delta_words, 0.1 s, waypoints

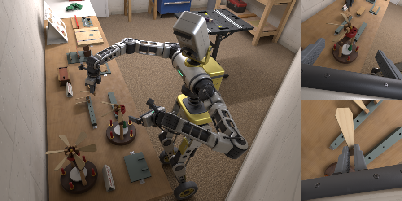R -308 898 1072, -15 99 4, 21 -1 98, 11. L -5 764 763, -56 47 68, 77 0 63, 110. Base. Camera 1101, 3 67 74, 100 -5 0

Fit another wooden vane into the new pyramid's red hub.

R right 23 up 50 near 20 tipaway 2 cw 15 tipright 1 close 11 L down 1 tipaway 0 B500500500
